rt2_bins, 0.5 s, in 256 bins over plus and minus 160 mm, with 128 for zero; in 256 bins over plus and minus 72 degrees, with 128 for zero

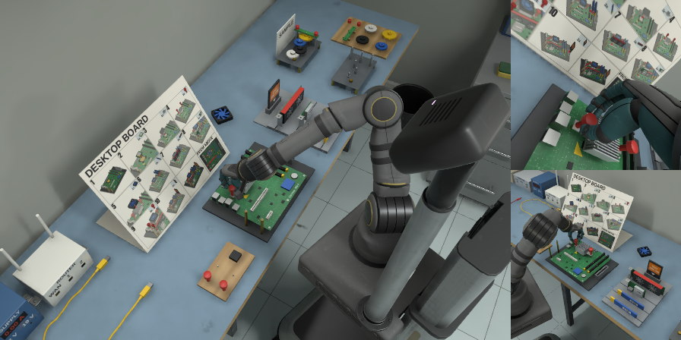R 445 187 75, 0 0 -100, 100 7 0, 19, tips 13 23 104, 20 54 105, 6 55 105. Base. Camera -167 651 1157, 45 -41 -79, -67 -74 0

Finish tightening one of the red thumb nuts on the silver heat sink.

0 128 128 128 128 128 128 255 129 143 123 127 118 125 127 120 125 128 128 128
